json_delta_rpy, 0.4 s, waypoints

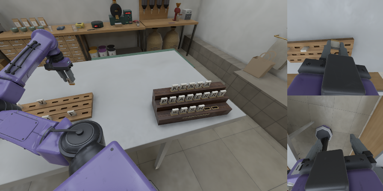R 430 -519 1386, 0 0 -100, -17 -99 0, 94. L 154 716 1177, 0 1 -100, 71 -70 -1, 29. Base. Head 45 46. Camera 106 58 1557, 49 49 -72, 71 -71 0

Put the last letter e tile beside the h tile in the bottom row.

{"right": {"position": {"x": 0.3, "y": -0.4, "z": -0.3}}, "left": {"position": {"x": 88.0, "y": -133.3, "z": 9.3}, "rotation": {"roll": -0.6, "pitch": -0.1, "yaw": 1.6}, "grip": 0.15}, "head": {"pan": -0.2, "tilt": -0.1}}
